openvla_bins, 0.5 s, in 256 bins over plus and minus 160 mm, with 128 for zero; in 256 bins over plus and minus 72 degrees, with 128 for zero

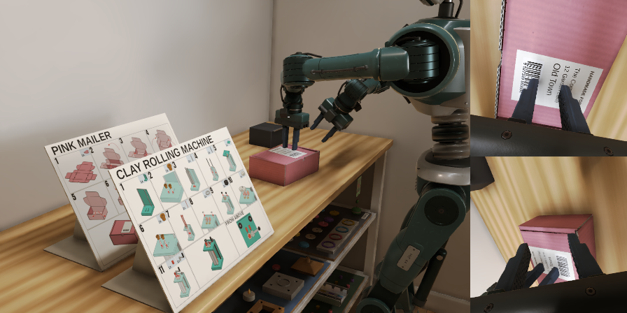R 297 -83 1739, -47 64 61, 61 73 -30, 50. L 191 -38 1721, -3 95 31, -77 -22 59, 28. Base. Camera 570, 2 -95 -30

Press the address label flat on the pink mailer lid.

155 103 162 112 133 110 116 132 143 129 128 128 128 66 128 128 128
